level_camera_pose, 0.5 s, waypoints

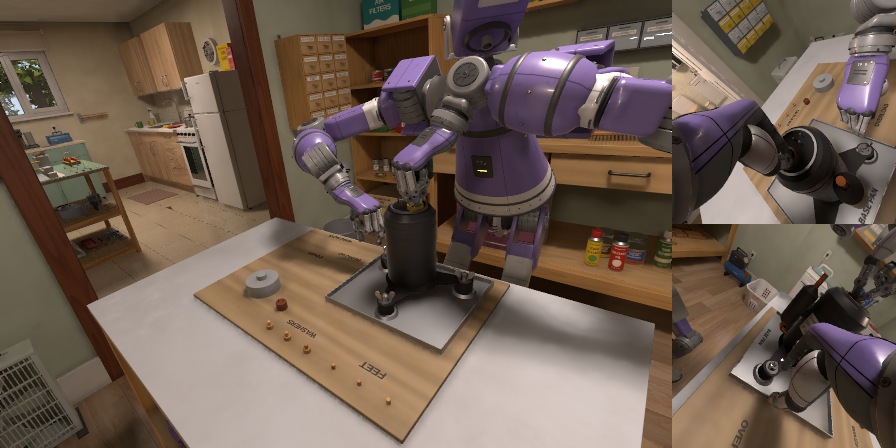R 34 368 736, 4 99 -9, 75 -9 -66, 22, tips 15 21 124, 15 73 125, 6 44 75, -10 40 66. L 120 238 606, -1 100 0, 95 1 30, 0, tips 14 -42 123, 17 -51 124, 7 -45 64, -10 -43 57. Base. Camera 454, -5 40 92, 99 13 0
R509592434504599491575491434022t500500500i500500500m500500500r500500500 L530559402499600500595501530000t500500500i500500500m500500500r500500500 B500500500

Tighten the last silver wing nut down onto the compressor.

R508592434505599491575491434096t500467498i508533499m500556552 L530563401500600500595500530000t502492498i501507498m500500499
